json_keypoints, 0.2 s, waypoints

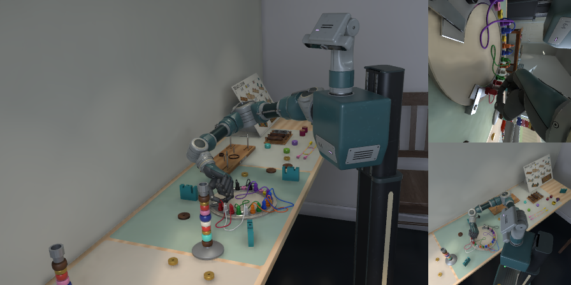R 439 -79 42, 31 69 -66, -92 40 -1, 0, tips 17 40 106, 19 50 107, 7 46 62, -10 43 56, -22 42 51. Base. Camera 679 1215 699, -17 -93 -32, -98 20 -6
{"arm": {"points": [402.1, -161.4, 120.4, 448.3, -82.7, 41.9, 430.0, -74.8, 41.6], "thumb": [17.0, 40.2, 106.0], "index": [19.4, 49.8, 107.1], "middle": [6.5, 45.6, 62.1], "ring": [-10.0, 43.1, 55.7], "little": [-22.0, 42.4, 50.7]}, "base": [0.0, 0.0, 0.000]}

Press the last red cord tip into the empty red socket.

{"arm": {"points": [401.5, -163.3, 108.2, 447.7, -85.0, 29.2, 429.2, -77.0, 29.0], "thumb": [21.9, 64.9, 86.3], "index": [25.4, 26.7, 86.5], "middle": [6.5, 45.7, 62.3], "ring": [-10.1, 43.1, 55.6], "little": [-21.6, 42.5, 50.9]}, "base": [-0.1, 0.0, 0.000]}
